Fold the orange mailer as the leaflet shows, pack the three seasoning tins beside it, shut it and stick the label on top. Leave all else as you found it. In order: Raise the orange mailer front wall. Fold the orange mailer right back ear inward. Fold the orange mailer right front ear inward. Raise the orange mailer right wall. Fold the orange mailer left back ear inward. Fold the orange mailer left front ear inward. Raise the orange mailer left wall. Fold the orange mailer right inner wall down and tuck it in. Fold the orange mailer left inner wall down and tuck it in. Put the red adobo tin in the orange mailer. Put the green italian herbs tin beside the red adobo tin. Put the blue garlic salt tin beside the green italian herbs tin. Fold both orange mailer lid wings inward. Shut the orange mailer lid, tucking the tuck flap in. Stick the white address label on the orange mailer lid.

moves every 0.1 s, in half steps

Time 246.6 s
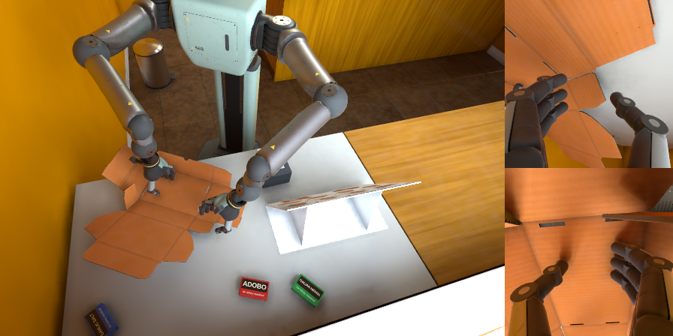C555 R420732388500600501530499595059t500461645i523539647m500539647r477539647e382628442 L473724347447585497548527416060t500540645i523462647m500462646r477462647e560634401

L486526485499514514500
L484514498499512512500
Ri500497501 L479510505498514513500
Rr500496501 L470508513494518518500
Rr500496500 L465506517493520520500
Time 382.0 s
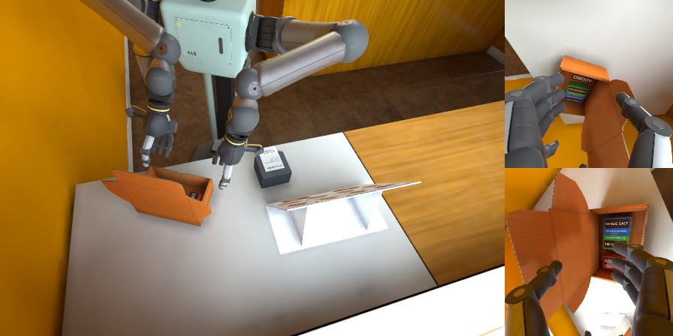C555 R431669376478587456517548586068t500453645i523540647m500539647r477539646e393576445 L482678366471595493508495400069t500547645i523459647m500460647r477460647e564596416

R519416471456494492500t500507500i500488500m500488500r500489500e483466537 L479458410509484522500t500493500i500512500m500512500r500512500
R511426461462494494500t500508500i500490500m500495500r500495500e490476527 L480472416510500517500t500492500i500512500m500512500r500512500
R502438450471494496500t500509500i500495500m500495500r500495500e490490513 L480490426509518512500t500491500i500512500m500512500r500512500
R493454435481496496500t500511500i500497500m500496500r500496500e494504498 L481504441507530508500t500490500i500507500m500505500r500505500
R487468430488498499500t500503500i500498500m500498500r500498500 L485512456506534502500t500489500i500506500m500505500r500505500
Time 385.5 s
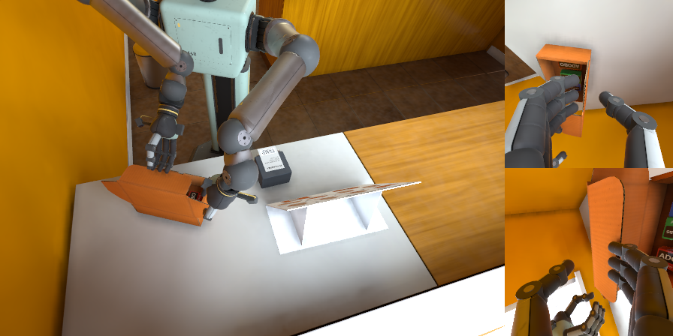C555 R434669367480550416512586549048t500470645i523536648m500536648r477536648e401578442 L475677341462591516477507403028t500524645i523478646m500478646r477478646e532599404

R498448503500500500500i500501500m500501500r500499500e487472525
R494440501501500498500i500498499m500498499r500497499
R487462500504500498500i500497499m500496499r500494499
R478476499509498494500i500496499m500495499r500494499
R464480498514498491500i500496499m500495499r500495499
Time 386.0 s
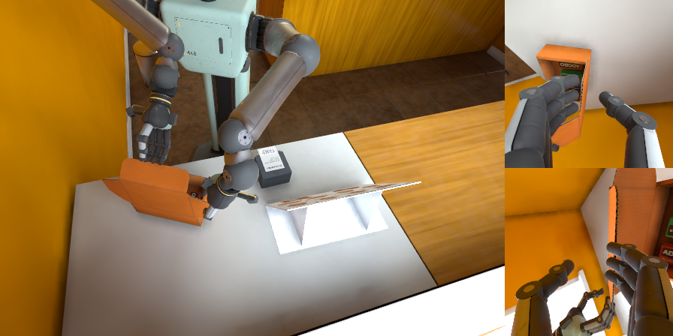C555 R431658366482555418514583553044t500470645i523532647m500532647r477530647e393572449 L475677341462591516477507403028t500524645i523478646m500478646r477478646e533599404

R437478498526498485500i500496500m500496500
R411476499539498477500i500496500m500497500
R402480502544494471500e368528557
R404492501545492469500e394536549
R412508505547490467500e419546529
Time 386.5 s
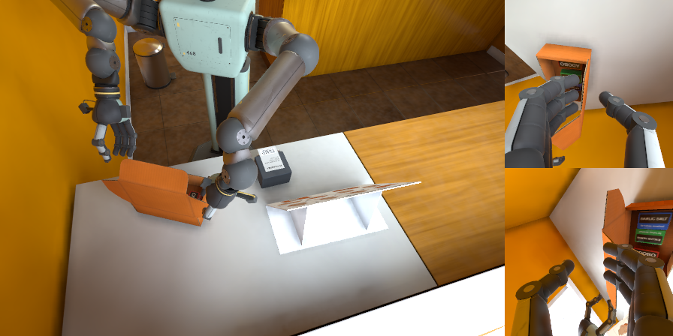C555 R408655366502583444527553580040t500470645i523528647m500528647r477528647e362577462 L474677341462591516477507403028t500524645i523478646m500478646r477478646e533599404

R418524507545488466500e439550512
R422536507545486466500
R428544506542486467500
R440552500537488470500
R452560492532490477500e516552437
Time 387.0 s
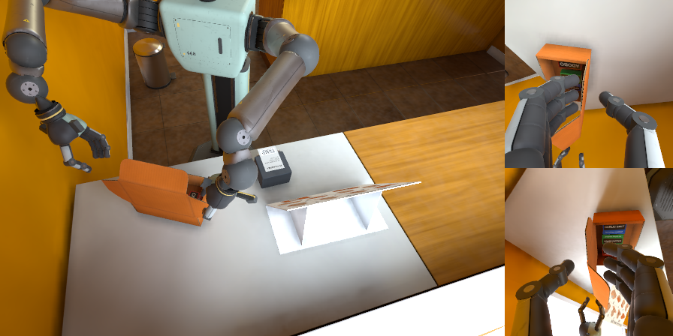C555 R389667368533592481526510596040t500470645i523528647m500528647r477528647e352589460 L474677341462591516477507403028t500524645i523478646m500478646r477478646e533599404

R470568480525492483500
R483568475518494489500
R494542485509496494500
L502498504
hold
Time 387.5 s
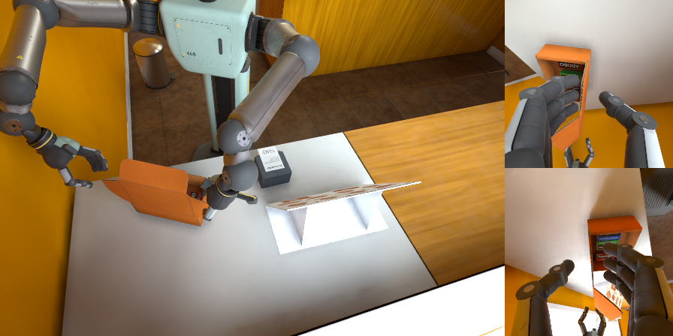C555 R386679364541591493522497597040t500470645i523528647m500528647r477528647e357598448 L475677341462591516477507403028t500524645i523478646m500478646r477478646e533599404

hold
hold
hold
R503500500
hold
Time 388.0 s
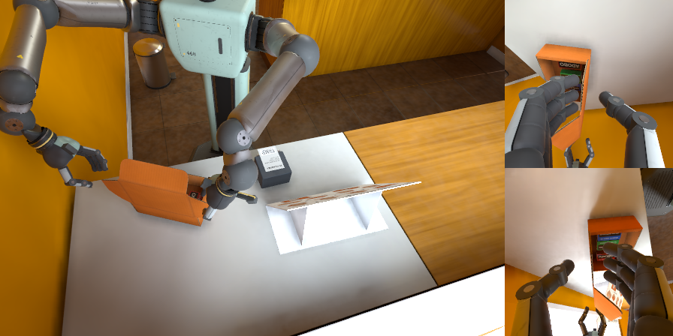C555 R386679364540591493523498597040t500470645i523528647m500528647r477528647e357598448 L475677341462591516477507403028t500524645i523478646m500478646r477478646e533599404

hold
hold
R513522502t500503500i500496500m500496500r500497500 L496524512494500501500t500497500i500503500m500502500r500503500
R524546501t500505500i500495500m500495500r500495500 L490548520490500503500t500495500i500505500m500504500r500504500
R527552500502502501500i500495500m500495500 L487552518r500504500
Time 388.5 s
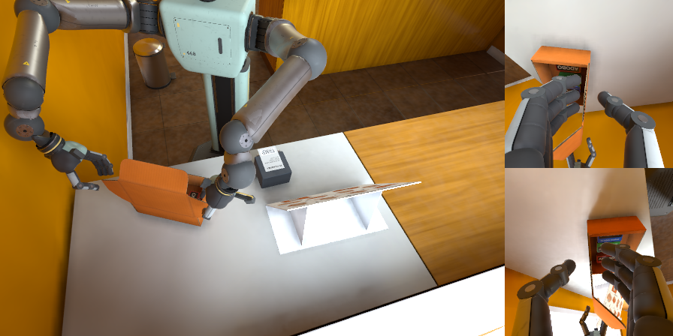C555 R389685364540591493523497597034t500473645i523524647m500525647r477525646e357601447 L473684343461591512477503403023t500521645i523481646m500480646r477481646e538602404

R523544499t500505500i500495500m500495500r500495500 L484544511t500495500i500505500m500504500r500504500
R520542500t500505500i500495500m500495500r500495500 L483542510t500495500i500505500m500504500r500504500
R517540500t500505500i500495500m500495500r500495500 L483538510t500495500i500505500m500504500r500504500
R512524501t500505500i500495500m500495500r500495500 L488522506t500495500i500505500m500504500r500504500
Rt500505500i500495500m500495500r500495500 L496508505t500495500i500505500m500504500r500504500
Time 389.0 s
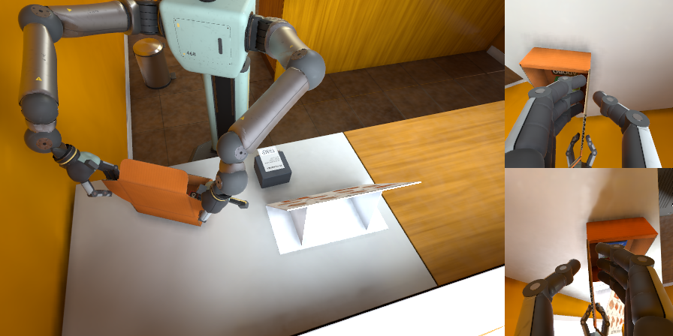C555 R393695363540591493523497597020t500479645i523517647m500518647r477518647e357607444 L469693344461591512477503403011t500514645i523488647m500486646r477486646e538608402

Rt500505500i500495500m500495500r500495500 Lt500495500i500505500m500504500r500504500
Rt500505500i500495500m500495500r500495500 Lt500495500i500505500m500504500r500504500
Rt500504500i500495500m500495500r500495500 Lt500495500i500505500m500504500r500504500
Rt500504500i500495500m500495500r500495500 Lt500495500i500505500m500504500r500505500
Rt500504500i500495500m500495500r500495500 Lt500501500i500500499m500504500r500505500
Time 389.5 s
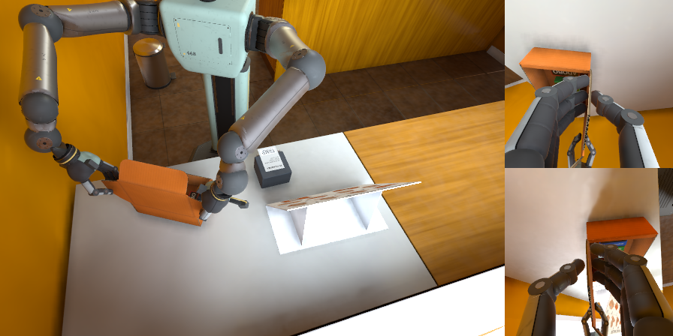C555 R393694363540591493523497597007t500486645i523510647m500511647r477511647e357607444 L469693345461591512477503403001t500509646i523492647m500491646r477491647e538608402

Rt500504500i500495500m500495500r500495500 Lt500501500i500500499m500504500r500499500
Rt500504500i500494500m500495500r500495500 Lt500493497i500505498m500502499r500503498
Rt500505500m500495500r500495500 Lt500480491i500511496m500507497r500509496
Rt500505498i500497499m500497499r500498499 Lt500471482i500516493m500512493r500515493
Rt500516492i500492496m500492496r500492496 Lt500469479i500518491m500515492r500517492
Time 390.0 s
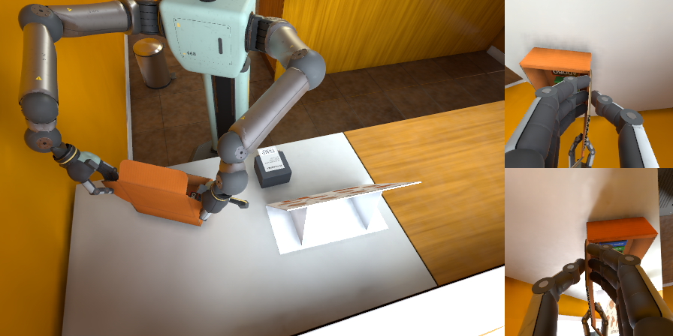C555 R393694363540591493523497597000t500489645i523506647m500506647r477507647e357607444 L469693345461591512477503403000t500508645i523494646m500493646r477492646e538608402

R502498504t500526483i500486492m500486492r500486492 L503498502t500470480
R501496506t500528481i500484491m500485491r500485491 L503496502t500471481
Rt500528482i500484492m500484492r500484492
Ri500484492r500485493
hold
hold
